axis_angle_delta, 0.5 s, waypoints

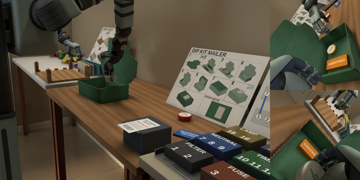R 399 -33 921, 1 0 -100, 14 99 0, 48, tips 13 8 105, 18 67 105, 4 70 105, -11 67 102. L 357 258 981, 8 -11 -99, -57 81 -13, 20, tips 13 -23 104, 17 -55 105, 3 -56 106, -11 -56 102. Base. Camera -296 -1170 1198, 58 78 -25, 80 -60 0

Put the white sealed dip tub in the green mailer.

right position: -1.4 5.3 -0.7; rotation: 0.01 -0.01 1.00 6.0; gripper: 3.3; thumb: -0.1 2.7 -0.5; index: 0.0 -1.5 -0.3; middle: 0.0 -0.9 -0.1; ring: 0.1 -0.4 -0.1
left position: 0.0 0.0 0.0; gripper: 2.0; thumb: 0.0 0.0 0.1; index: 0.0 0.0 0.0; middle: 0.0 0.0 0.0; ring: 0.0 0.0 0.0
base: 0.0 0.0 0.0
